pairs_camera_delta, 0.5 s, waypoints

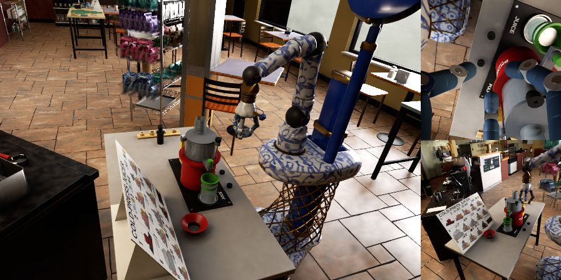R 136 -28 1221, -9 86 50, -99 -1 -16, 37, tips 0 -27 146, 23 13 147, -22 14 147. Base. Camera 878, 9 -86 -50

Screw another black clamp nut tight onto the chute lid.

position x=-4 y=+20 z=+14 grip=+10 thumb thumb_x=+0 thumb_y=-5 thumb_z=+0 index index_x=+4 index_y=+3 index_z=+0 middle middle_x=-5 middle_y=+2 middle_z=+0 | base forward=+0 left=+0 turn_left=+0.0
